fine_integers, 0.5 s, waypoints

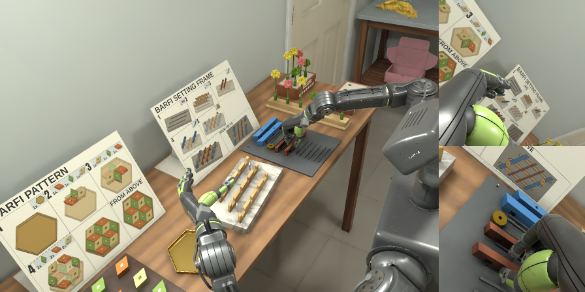R 466 -414 33, 0 0 -100, 99 -15 0, 0, tips 15 35 124, 16 56 126, 7 43 74, -10 40 65, -21 39 59. L 482 130 293, 8 -99 11, -99 -7 9, 96, tips 15 12 123, 21 -106 124, 4 -106 125, -13 -107 122, -28 -104 102. Base. Camera 68 756 932, 42 -69 -59, -88 -48 -7
46606,-41357,3347,23785,20509,-38,0,1504,3508,12431,1594,5606,12589,658,4344,7360,-1005,4041,6543,-2126,3890,5892,48227,13014,29265,12212,-10283,12434,9600,1501,1195,12310,2112,-10564,12424,397,-10617,12530,-1257,-10691,12154,-2815,-10436,10223,0,0,0

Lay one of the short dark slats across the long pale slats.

46626,-41382,7820,23620,20628,-109,0,1605,4896,11979,1835,4359,12071,661,4353,6758,-999,4036,6017,-1983,3896,5471,48247,13060,29253,12216,-10290,12436,9600,1501,1195,12310,2112,-10563,12425,397,-10616,12531,-1257,-10692,12153,-2815,-10436,10223,-2,3,-1
